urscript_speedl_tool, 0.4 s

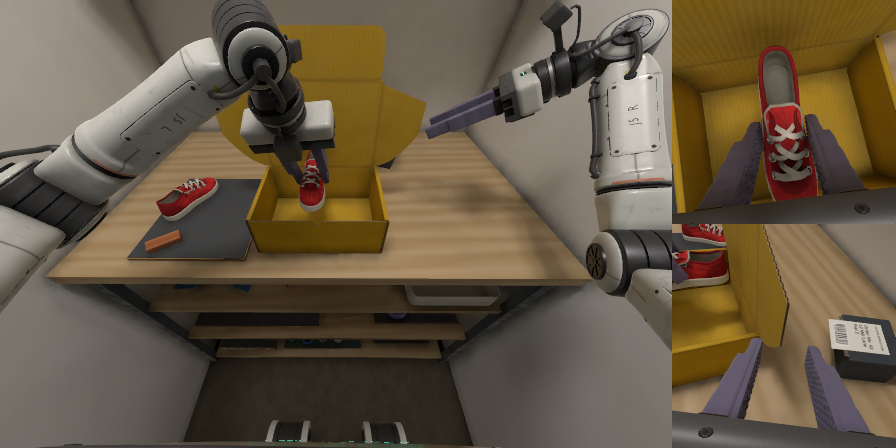R 214 204 487, -74 58 35, 43 0 90, 45. L -49 267 392, 13 89 44, 99 -12 -7, 44. Base. Camera 1265, 0 72 69, 100 0 0

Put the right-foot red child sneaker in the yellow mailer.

speedl(in_tool([0.000, 0.000, 0.000, 0.00, 0.00, 0.00]), a=5) # right
rq_move(166) # right
speedl(in_tool([0.026, 0.187, 0.036, 0.00, -0.02, 0.02]), a=5) # left
rq_move(186) # left
set_base([0.000, 0.000, 0.000])
